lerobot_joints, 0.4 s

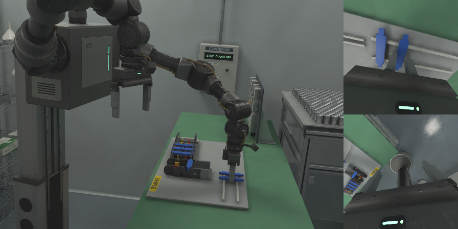R joints 131 41 -110 135 -74 27 -158, 390 -260 408, 0 0 -100, -33 -94 0, 110. L joints 75 20 -108 53 -63 2 -42, 610 269 35, 0 0 -100, 20 -98 0, 21. Torso joints 927. Base. Camera 839 -1237 687, -31 92 -26, 94 33 6
{"right_j1.pos": 131.4, "right_j2.pos": 41.2, "right_j3.pos": -109.6, "right_j4.pos": 134.8, "right_j5.pos": -74.3, "right_j6.pos": 27.5, "right_j7.pos": -158.4, "right_grip.pos": 100, "left_j1.pos": 74.7, "left_j2.pos": 19.6, "left_j3.pos": -108.5, "left_j4.pos": 52.7, "left_j5.pos": -62.6, "left_j6.pos": 2.1, "left_j7.pos": -42.4, "left_grip.pos": 19, "t1.pos": 927.3, "forward.pos": 0.0, "left.pos": 0.0, "turn_left.pos": 0.0}

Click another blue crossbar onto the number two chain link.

{"right_j1.pos": 131.5, "right_j2.pos": 41.3, "right_j3.pos": -109.5, "right_j4.pos": 134.9, "right_j5.pos": -74.3, "right_j6.pos": 27.5, "right_j7.pos": -158.3, "right_grip.pos": 100, "left_j1.pos": 77.7, "left_j2.pos": 22.0, "left_j3.pos": -106.9, "left_j4.pos": 58.7, "left_j5.pos": -65.7, "left_j6.pos": 0.9, "left_j7.pos": -39.8, "left_grip.pos": 0, "t1.pos": 927.4, "forward.pos": 0.2, "left.pos": 0.0, "turn_left.pos": 0.0}
